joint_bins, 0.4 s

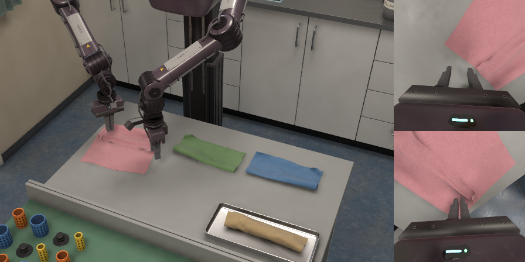R joints 69 28 -105 81 -60 -18 88, 469 -128 884, 6 -1 -100, 81 -59 5, 4. L joints 72 16 -107 61 -61 -6 92, 533 103 892, 2 0 -100, -71 -70 -1, 38. Torso joints 906. Base. Camera 1716 819 2069, -71 -33 -62, -41 91 -1

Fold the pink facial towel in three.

119 123 125 118 139 126 120 16 128 128 128 128 128 128 128 89 128 128 128 128
